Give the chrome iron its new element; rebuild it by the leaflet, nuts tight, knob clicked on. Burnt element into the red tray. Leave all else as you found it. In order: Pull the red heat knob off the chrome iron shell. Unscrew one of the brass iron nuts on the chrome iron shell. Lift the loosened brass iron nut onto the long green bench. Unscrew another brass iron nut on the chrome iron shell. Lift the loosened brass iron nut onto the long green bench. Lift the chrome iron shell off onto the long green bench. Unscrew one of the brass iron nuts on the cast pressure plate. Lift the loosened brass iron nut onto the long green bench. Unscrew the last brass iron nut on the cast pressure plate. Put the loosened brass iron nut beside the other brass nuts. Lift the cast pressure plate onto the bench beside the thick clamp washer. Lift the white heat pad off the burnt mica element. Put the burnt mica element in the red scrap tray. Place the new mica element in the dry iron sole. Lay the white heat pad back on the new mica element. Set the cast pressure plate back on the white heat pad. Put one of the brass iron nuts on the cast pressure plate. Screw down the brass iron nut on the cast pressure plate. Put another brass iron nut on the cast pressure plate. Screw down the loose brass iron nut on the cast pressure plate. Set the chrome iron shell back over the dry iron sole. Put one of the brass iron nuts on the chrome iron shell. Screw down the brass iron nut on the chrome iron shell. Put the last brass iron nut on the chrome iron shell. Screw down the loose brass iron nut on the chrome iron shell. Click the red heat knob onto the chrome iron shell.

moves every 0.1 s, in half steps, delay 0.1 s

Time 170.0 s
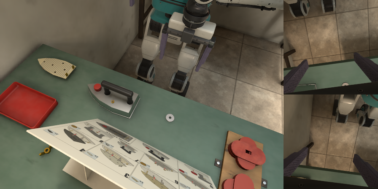C558 R477593418500600500592500461128e440503479 L539616358500600500592500461128e614548355

hold
B501500503
B503500510
B505500519
B508500529
L502500500 B511500538
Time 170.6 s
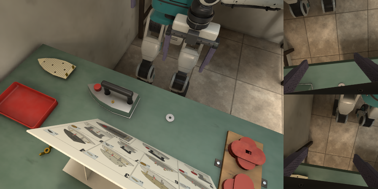C558 R478593413500600500594500465128e439503475 L543616356500600500594500465128e616548356

R502500498 B513501547
B515501554
L502500500 B517501561
B519501567
B520501572
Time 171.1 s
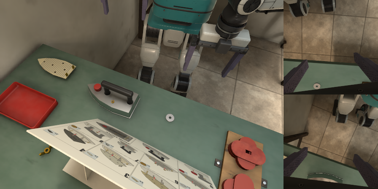C558 R488593391500600500599500485128e438503445 L563616348500600500599500485128e634548362

B520502575
B521502578
B522502579
B522501580
B522501578
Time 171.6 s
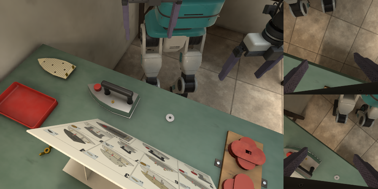C558 R511593363500600500599500514128e446503401 L595616344500600500599500514128e658548378

B521501576
B520502572
B518502568
B517501562
B515500555
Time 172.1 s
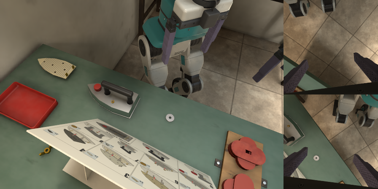C558 R539593344500600500591500541128e466503362 L625616349500600500591500541128e676548400

B513500548
B511501540
L500500500 B509501531
B506500521
R498500500 B503500511
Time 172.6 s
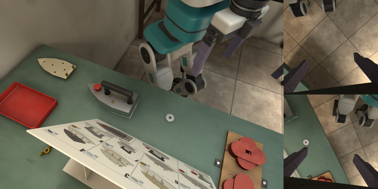C558 R556593337500600500584500555128e484503341 L640616355500600500584500555128e684548415

R496500501 L496500499
hold
L500500500
hold
hold
L500500500 B500500498
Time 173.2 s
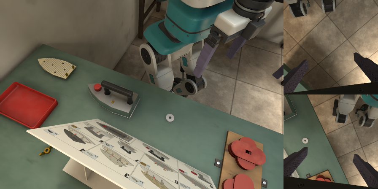C558 R557593337500600500583500556128e485503340 L641616356500600500583500556128e684548417

B501500493
B502500485
B503500475
B505500466
R498500500 L498500498 B506500459
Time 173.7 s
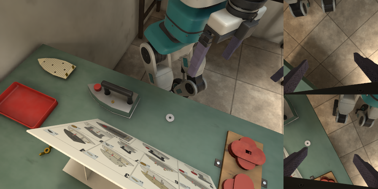C558 R552593336500600500586500551128e482503342 L637616350500600500586500551128e684548411

B506500452
B507499445
R498500500 B508499438
B509500433
B510500428
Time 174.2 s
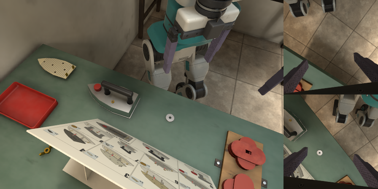C558 R535593336500600500595500532128e468503356 L621616332500600500595500532128e680548383

L500500500 B510499425
B510499422
R498500500 B510499420
B511499419
B511499420
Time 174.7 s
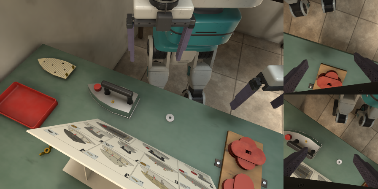C558 R511593342500600500600500503128e453504381 L592616313500600500600500503128e663548345

B510499421
B510499423
B510500426
B509500430
B508500435
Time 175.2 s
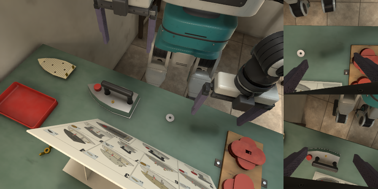C558 R490593355500600500596500473128e445504409 L558616304500600500596500473128e636548313

B508499440
B507499447
B506500454
R502500500 B505500462
B504500469
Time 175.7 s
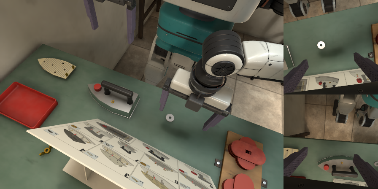C558 R478593368500600500589500454128e445504431 L534616303500600500589500454128e610548295

R500500498 L502500500 B503500478
B502500487
hold
R502500500
hold
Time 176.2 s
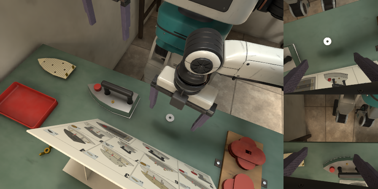C558 R475593371500600500586500449128e447503438 L528616304500600500586500449128e601548291

hold
hold
L505500495500486500460
L510500488500468500460
L515502482500448500460
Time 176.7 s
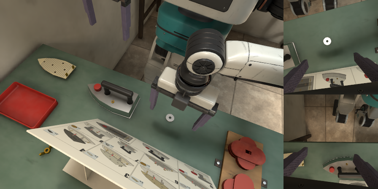C558 R475593371500600500586500449128e447503438 L529616303500600500590500456128e602548291

L518502478500434500500
L521502473500426500460
L521502473500422500460
L521502473500422500460
L521500473500422500460e525490503
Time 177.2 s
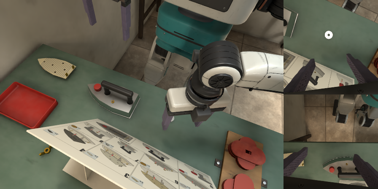C558 R475593371500600500586500449128e447503438 L534617297500600500598500520087e608548291

L522500471500422500468
L523502473500422500500
L521502475500424500500
L517502476500432500500
L514500481500448500500
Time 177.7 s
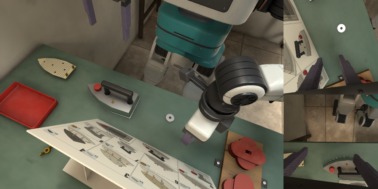C558 R475593371500600500586500449128e447504438 L540617289500600500559500581046e614548291

L510500488500464500500
L505500495500482500500
hold
L500500500500500500500
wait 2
R498500500
R494498499498504500500
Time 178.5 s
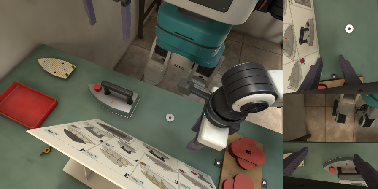C558 R475593371500600500586500449128e447503438 L541617287500600500539500592046e617548292

R487494499496510499500
R482490500496514499500
R475488499496518499500e500502527
R469488499493522497500e501506533
R465486499491526498500e498512539
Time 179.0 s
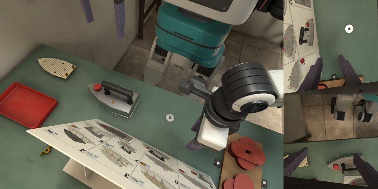C558 R471591371501600497580497440128e446505442 L541617287500600500539500592046e617548292

R462484502489528496500e498518546
R458482505489532494500e497524552
R457484507490536492500e497530550
R457486507490536490500e497534550
R457488507487538488500e495540550
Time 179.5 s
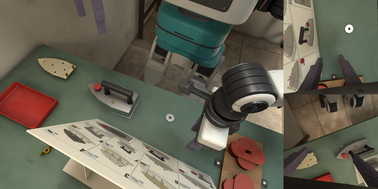C558 R460587372504599486559486421128e445511455 L541617287500600500539500592046e617548292

R459492509486538485500e493548551
R463498508488538482500e489554545
R468502505489538480500
R473506500489536476500
R479510496490532473500e485572524
